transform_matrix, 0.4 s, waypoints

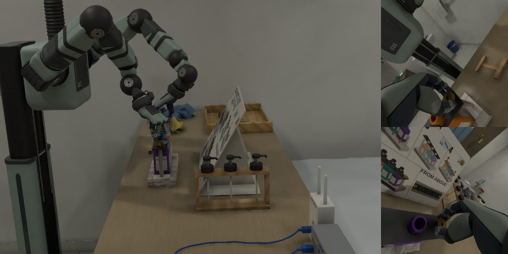R 441 -223 153, 0 1 -100, 84 -54 0, 16, tips 13 25 104, 20 53 106, 6 56 105, -8 36 46. L 418 7 154, 0 1 -100, 100 -2 0, 17, tips 13 -24 104, 20 -53 105, 4 -55 105, -8 -36 47. Base. Camera 727 -1743 603, -12 96 -26, 99 11 -5
right matrix: 0.535 0.845 0.002 0.441 0.845 -0.535 0.013 -0.223 0.012 -0.005 -1.000 0.153; gripper: 0.016; thumb: 0.013 0.025 0.104; index: 0.020 0.053 0.106; middle: 0.006 0.056 0.105; ring: -0.008 0.036 0.046
left matrix: 0.024 1.000 -0.001 0.418 1.000 -0.024 0.012 0.007 0.012 -0.001 -1.000 0.154; gripper: 0.017; thumb: 0.013 -0.024 0.104; index: 0.020 -0.053 0.105; middle: 0.004 -0.055 0.105; ring: -0.008 -0.036 0.047
base: 0.000 0.000 0.000

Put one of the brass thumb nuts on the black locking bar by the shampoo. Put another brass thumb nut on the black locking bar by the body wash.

right matrix: 0.533 0.846 -0.001 0.440 0.846 -0.533 0.015 -0.221 0.012 -0.009 -1.000 0.154; gripper: 0.018; thumb: 0.013 0.024 0.104; index: 0.020 0.054 0.106; middle: 0.006 0.057 0.105; ring: -0.008 0.036 0.047
left matrix: 0.021 1.000 0.000 0.417 1.000 -0.021 0.012 0.007 0.012 0.000 -1.000 0.153; gripper: 0.018; thumb: 0.014 -0.024 0.104; index: 0.020 -0.054 0.104
